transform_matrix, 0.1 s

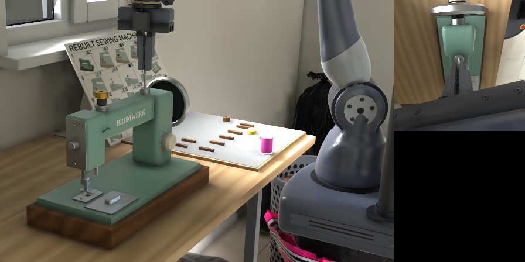R 484 162 289, 0 1 -100, -97 -25 0, 5. Base. Camera -222 1313 558, 43 -85 -29, -89 -46 4
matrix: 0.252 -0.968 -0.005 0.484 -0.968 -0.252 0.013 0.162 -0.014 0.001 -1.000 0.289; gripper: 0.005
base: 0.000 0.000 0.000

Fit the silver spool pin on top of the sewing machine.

matrix: 0.252 -0.968 -0.006 0.485 -0.968 -0.252 0.011 0.163 -0.012 0.003 -1.000 0.284; gripper: 0.000
